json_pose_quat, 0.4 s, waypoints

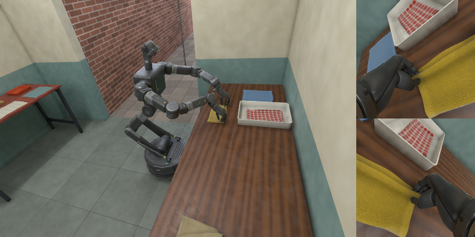R 629 -113 28, -13 5 -99, 99 0 -13, 7, tips 15 36 124, 21 59 126, 4 58 125, -12 56 122, -28 59 109. L 630 108 28, -12 -5 -99, -99 0 12, 5, tips 15 -37 124, 21 -56 125, 4 -57 125, -12 -56 121, -28 -58 109. Base. Camera 818 -1388 986, -33 75 -58, 94 31 -13
{"right": {"position": [0.629, -0.113, 0.028], "rotation": [0.062, -0.707, -0.703, 0.028], "gripper": 0.007, "thumb": [0.015, 0.036, 0.124], "index": [0.021, 0.059, 0.126], "middle": [0.004, 0.058, 0.125], "ring": [-0.012, 0.056, 0.122], "little": [-0.028, 0.059, 0.109]}, "left": {"position": [0.630, 0.108, 0.028], "rotation": [0.061, 0.707, -0.704, -0.026], "gripper": 0.005, "thumb": [0.015, -0.037, 0.124], "index": [0.021, -0.056, 0.125], "middle": [0.004, -0.057, 0.125], "ring": [-0.012, -0.056, 0.121], "little": [-0.028, -0.058, 0.109]}, "base": [0.000, 0.000, 0.000]}

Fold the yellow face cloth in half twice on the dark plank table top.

{"right": {"position": [0.638, -0.112, 0.028], "rotation": [0.063, -0.706, -0.705, 0.028], "gripper": 0.020, "thumb": [0.015, 0.029, 0.124], "index": [0.021, 0.064, 0.126], "middle": [0.004, 0.064, 0.125], "ring": [-0.012, 0.065, 0.122], "little": [-0.028, 0.067, 0.109]}, "left": {"position": [0.638, 0.109, 0.028], "rotation": [0.055, 0.706, -0.705, -0.020], "gripper": 0.020, "thumb": [0.015, -0.029, 0.124], "index": [0.021, -0.064, 0.125], "middle": [0.004, -0.064, 0.125], "ring": [-0.012, -0.065, 0.121], "little": [-0.027, -0.068, 0.109]}}
